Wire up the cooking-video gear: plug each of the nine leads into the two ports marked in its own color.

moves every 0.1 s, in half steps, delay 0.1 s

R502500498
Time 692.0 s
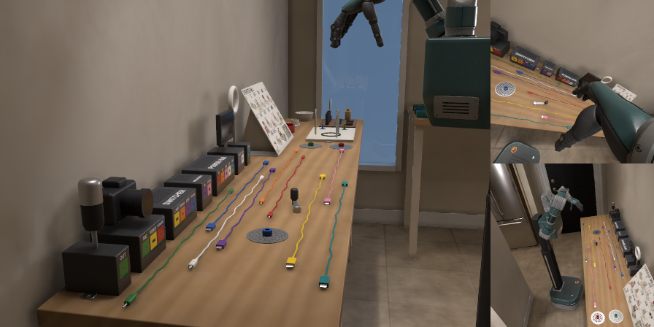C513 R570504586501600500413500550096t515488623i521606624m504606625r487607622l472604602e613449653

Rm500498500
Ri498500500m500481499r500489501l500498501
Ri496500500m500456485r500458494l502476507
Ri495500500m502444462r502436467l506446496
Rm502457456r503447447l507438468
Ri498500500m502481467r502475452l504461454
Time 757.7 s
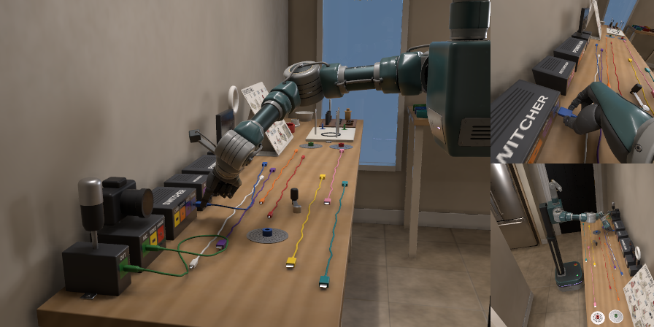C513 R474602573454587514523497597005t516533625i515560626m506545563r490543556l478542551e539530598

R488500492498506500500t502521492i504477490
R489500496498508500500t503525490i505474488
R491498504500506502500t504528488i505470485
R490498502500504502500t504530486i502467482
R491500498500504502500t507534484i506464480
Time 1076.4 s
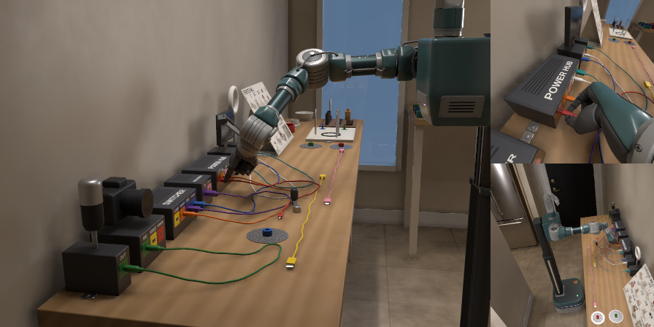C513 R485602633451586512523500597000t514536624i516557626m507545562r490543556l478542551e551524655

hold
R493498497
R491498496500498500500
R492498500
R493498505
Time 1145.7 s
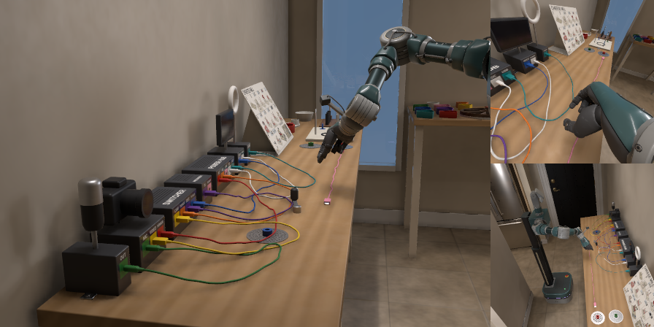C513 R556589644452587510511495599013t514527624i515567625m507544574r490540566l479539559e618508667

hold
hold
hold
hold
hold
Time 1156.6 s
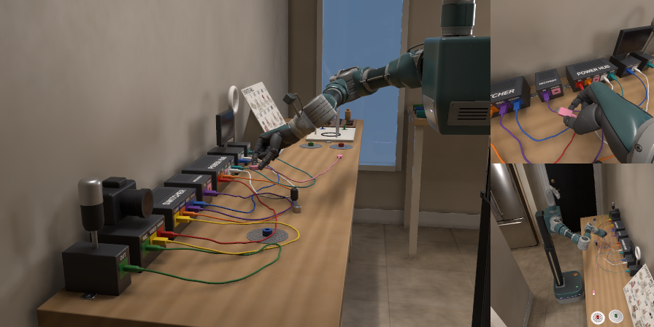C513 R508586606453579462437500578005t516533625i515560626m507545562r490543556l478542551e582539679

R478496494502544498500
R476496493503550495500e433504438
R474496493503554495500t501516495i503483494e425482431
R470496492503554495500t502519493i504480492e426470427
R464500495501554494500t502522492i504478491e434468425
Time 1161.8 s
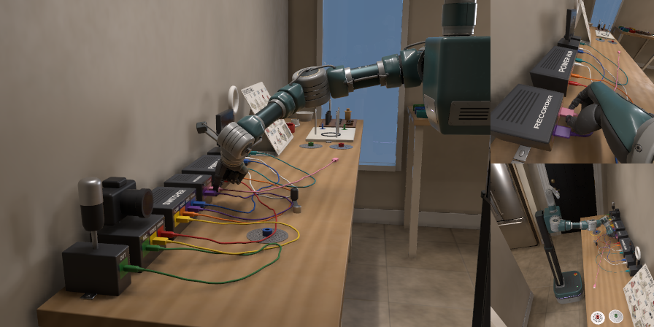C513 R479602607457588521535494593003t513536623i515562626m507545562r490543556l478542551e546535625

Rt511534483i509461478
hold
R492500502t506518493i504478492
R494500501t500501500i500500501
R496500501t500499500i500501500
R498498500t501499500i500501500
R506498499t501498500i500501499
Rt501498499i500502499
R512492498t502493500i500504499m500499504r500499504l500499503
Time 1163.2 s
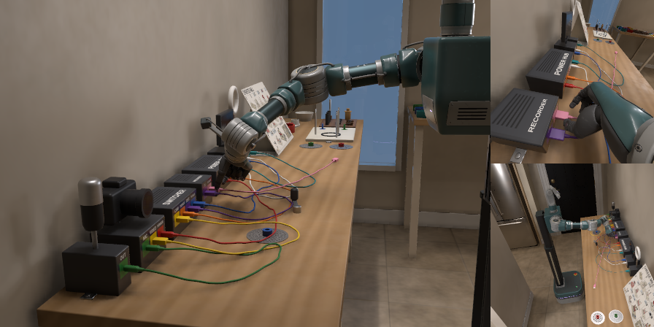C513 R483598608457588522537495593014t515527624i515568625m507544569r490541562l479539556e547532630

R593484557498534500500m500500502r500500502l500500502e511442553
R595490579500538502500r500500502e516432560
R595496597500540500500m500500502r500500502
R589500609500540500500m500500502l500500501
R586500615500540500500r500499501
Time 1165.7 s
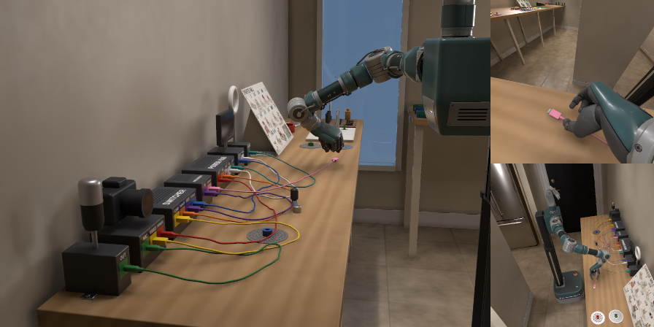C513 R578602728518586548594500467013t515527624i515567625m506544574r490540566l479539560e613523694

hold
R503500495
hold
hold
R504506507t500502500i500498500
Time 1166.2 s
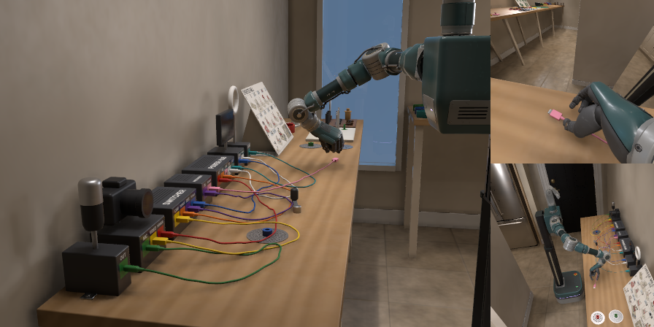C513 R579602728518586549594500466013t515527624i515567625m506544574r490540566l479539560e611520694

R508514519t501507499i501493499m500500498r500500498l500500499
R512524530t500502500i500498500m500499500r499500500l500499500
R513530532t500498500i499501500r500500501e489522496
R508532521m500500501r500500501l500500501
R504530507
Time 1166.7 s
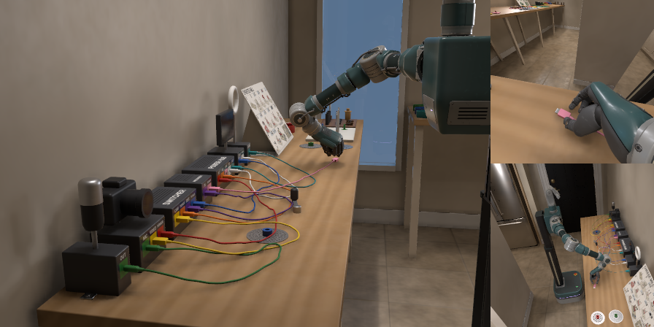C513 R581608735518586548594500466010t515529624i515565625m507543574r490540566l479539560e610522693

R502520500i500501500
R502512498
R502506498
hold
hold
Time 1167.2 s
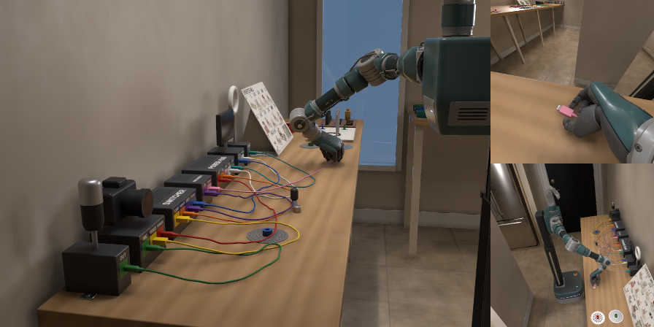C513 R581612735518586549594500466012t516528624i515566625m507544574r490540566l479539560e608525692

Rt500505499i501495499m500500499r500500499l500500499
R502500498t500511498i501490498m500500497r500500497l501500497
Rt501514497i502487497
Ri501490497m500500497r500500497
Rt500511497i502489497m500500497r500500497l501500497
Ri501489497m500500497
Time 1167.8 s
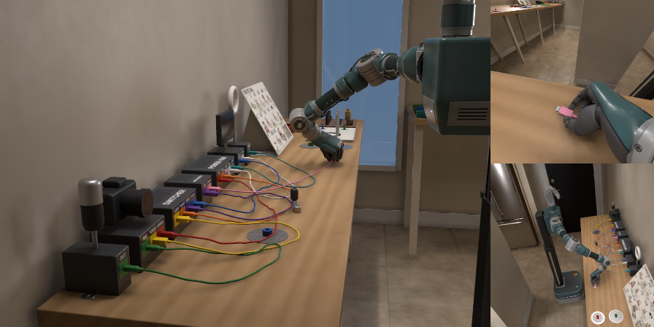C513 R580612735517586549594500466005t517532623i516561624m507544571r490540563l479539557e608525692

Rm500500497r500500497
Rt500512496i501489496m500500497r500500497l500500498
hold
R504498497t500516495i502486495m500500497r500501498l500501498
R504490497t502525490i504477490m500500497
R504482497t502528489i505474488r500501498
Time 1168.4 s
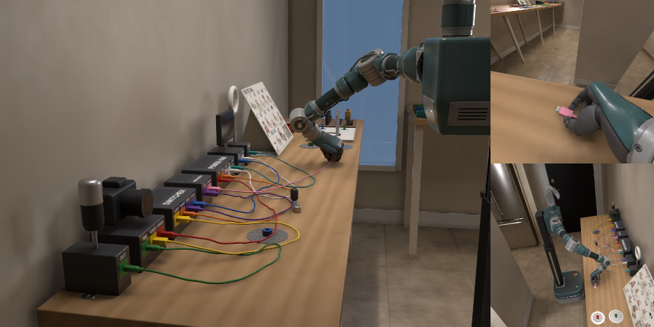C513 R581612735518586549594500466005t516532623i516560624m507544566r490540559l479539553e608525692

R507472496t502520493i503480492m500501498l500501499
R511470494t503511497i498488496m500501498r500501498
R511476496t505510497i500489496l500501499
Rt505511497r499501499l500501499
Rr499502499
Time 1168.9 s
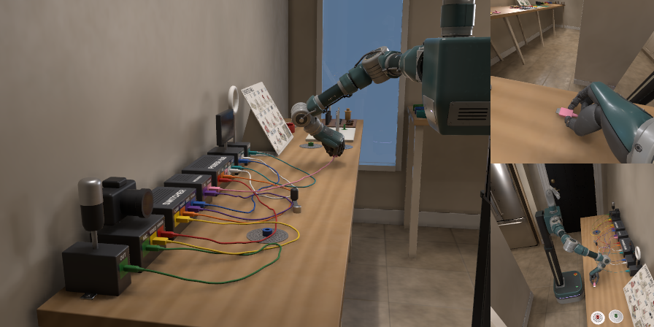C513 R582607735517586549594500466005t515533624i516561625m507545562r490541556l478541552e612523694

hold
hold
R498486492
R491472487
R481454475500496500500
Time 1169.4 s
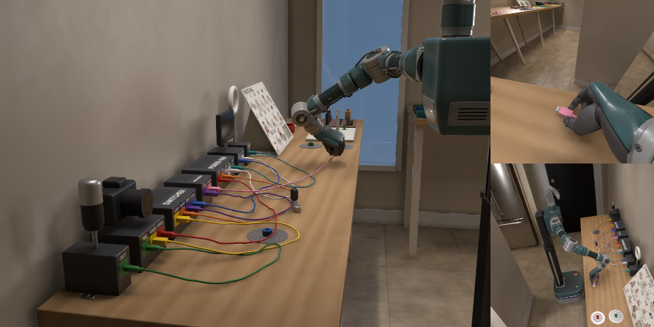C513 R582606735518586549594500466006t517532624i516560625m507545562r490543556l478542551e612523694

R472444463502492500500
R461442447504482499500
R452452434508472498500t501514496i502487496
R448472423509458496500t500512496i501489496
R444488415511450496500
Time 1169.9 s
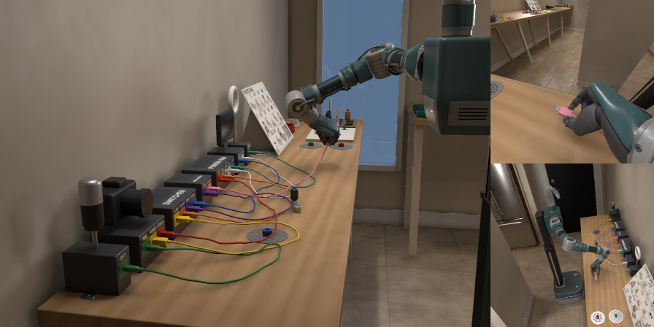C513 R574594725512584552597500478005t517533624i516560625m507545562r490543556l478542551e614520694

R444498411514446497500e464492491
R443500409514444499500t501515495i502485495
R443500409512444500500t502518494i503482493
R443502409510444500500t503521493i504480492
R441500410509444502500t503523491i504477490
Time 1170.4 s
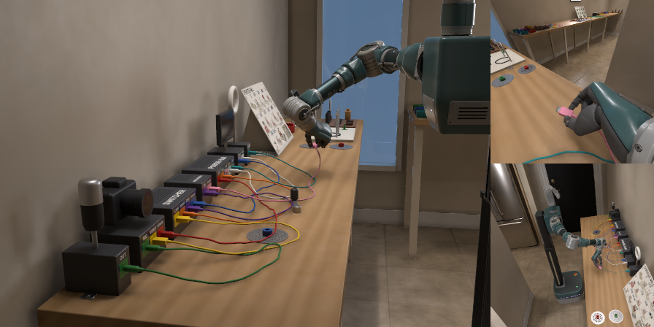C513 R558592704487578561597498524005t516533624i516561625m507545562r490543556l478542551e605518692

R439496408504446501500t503521492i504478491
R437492407500446498500t502516494i500482493e444490476
R432490405497446495500t505510497i494488495e439484471
R430488404494446491500
R428488402492448489500t506511497i499489496
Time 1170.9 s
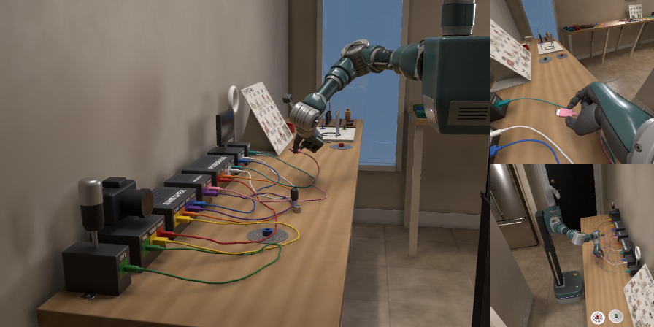C513 R541591681460577550575496566004t514533623i518560625m507545562r490543556l478542551e591517686

R428486402492448489500
R424486407494450489500
R423486420496454489500
R418488437498458490500
R413488462499466494500t500512496
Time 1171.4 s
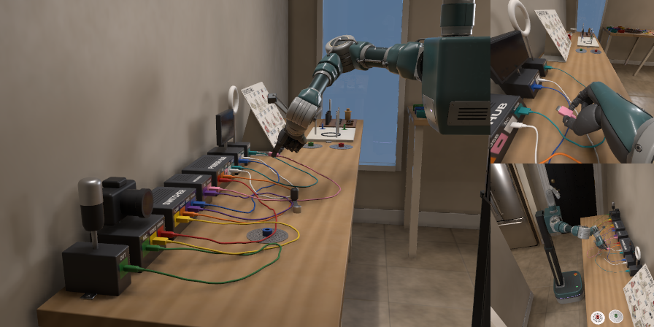C513 R522589657451583526540495592006t518532624i516560625m507545562r490543556l478542551e577513677

R411488481500472498500t500514496i502488496e475486476
R417496494500478500500t500517494i502485494e477490478
R428506498500482502500t501520493i503482493
R447526500500488502500t502523491i504479491
R465544501500492500500t502525490i504476490
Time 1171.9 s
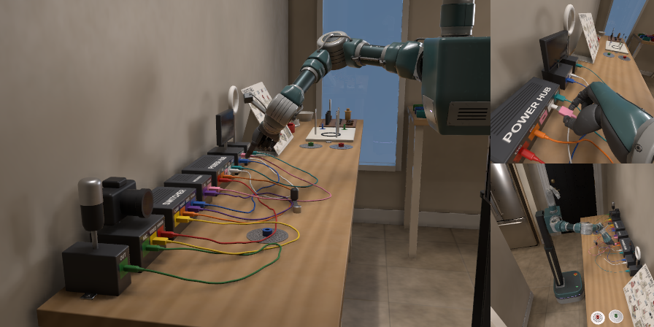C513 R500588651449585514517494598005t517533624i516560625m507545562r490543556l478542551e570510671

R484556499t502528488i505474488
R496554499500498502500t502524490i503476489
R502542498t504521492i500479491
R504528497t504513496i501487495
R502512498500500500500t503511497i502489497
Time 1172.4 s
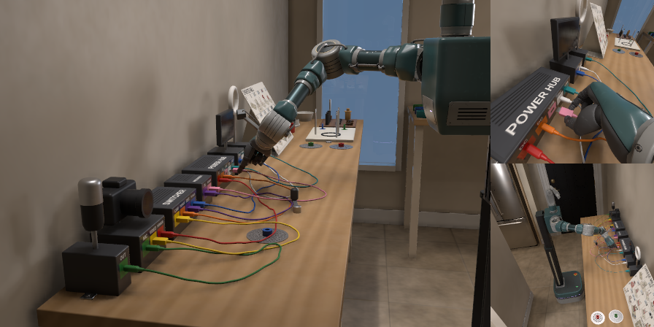C513 R495600651448585512513494599004t515533624i516560625m507545562r490543556l478542551e566517668

Ri501489496
hold
hold
R498498498499500496500t501514495i502486495
R493498497496502493500t501515495
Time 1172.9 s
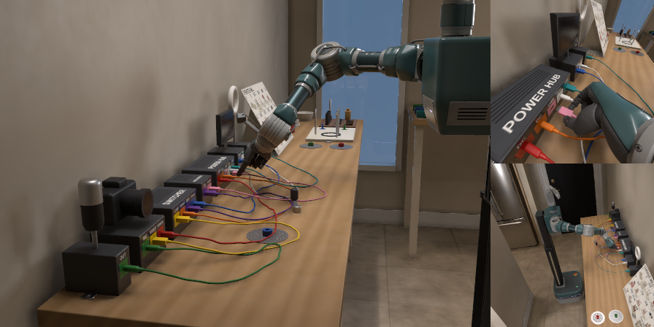C513 R495602651448585512513494599005t517533624i516561625m507545562r490543556l478542551e566518667

R491498498496504489500t501516495i502485495
R491498498496504491500
R495496497497502495500
hold
R502498498i503484494
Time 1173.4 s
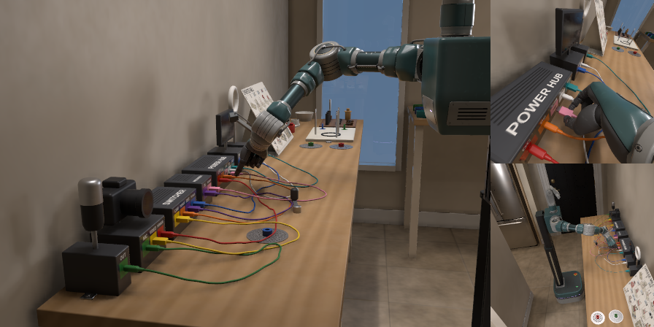C513 R493602651455589510515496599005t517533624i515561625m507545562r490543556l478542551e564518666

hold
hold
hold
hold
R502500500502500500500
hold
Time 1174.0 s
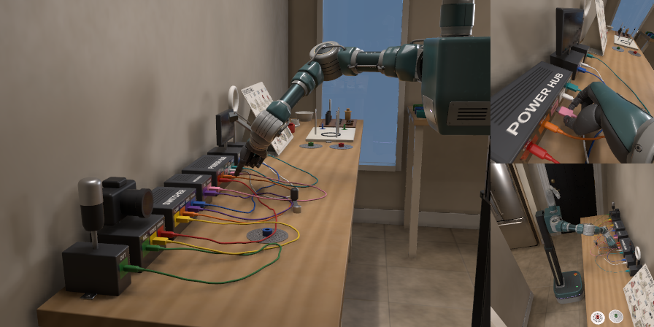C513 R493602651455589510515497599005t517533624i516561625m507545562r490543556l478542551e564518666

hold
R504498499
hold
hold
hold
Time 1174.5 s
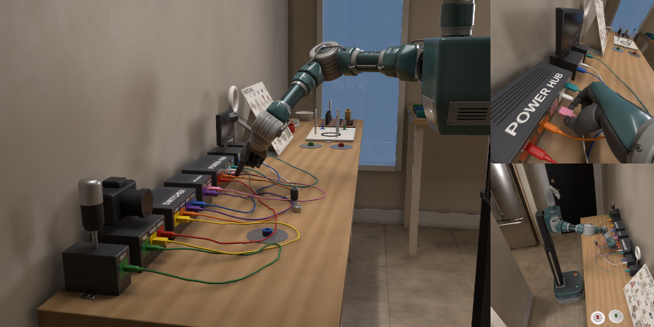C513 R493602652455589510515496599005t517533624i516561625m507545562r490543556l478542551e564518666

R498496498
R493494497
R491494498
R492498500
R494498501
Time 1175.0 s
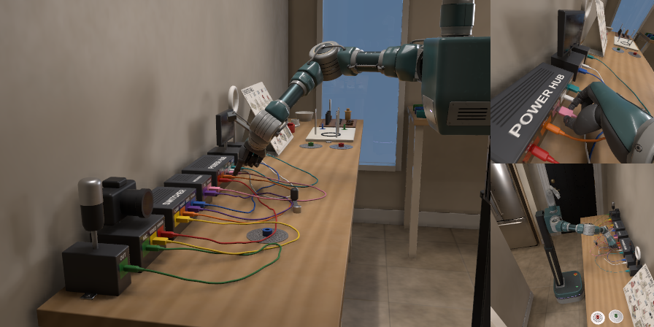C513 R492601652455589510515496599005t517533624i516561625m507545562r490543556l478542551e564518666

R496498501
R496498499
R495498497t502517494i502483494
R495498497t503521492i503479492
Rt504524490i505476489
